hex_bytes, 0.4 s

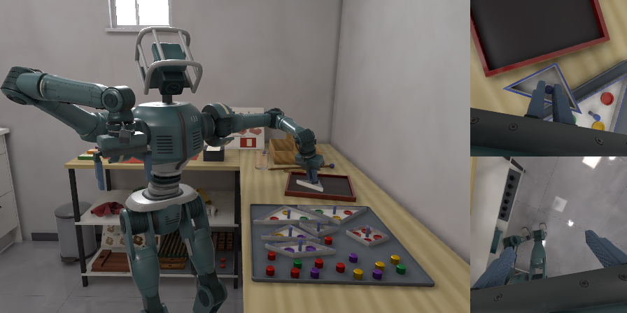R -281 292 827, 0 100 0, -81 0 -59, 110. L 337 465 1370, 28 91 31, 74 0 -68, 13. Base. Camera 583, 0 26 96, 100 -1 0

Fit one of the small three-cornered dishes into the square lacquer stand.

8008008008008008000009516438BB97D7FC4B9FFC800800800
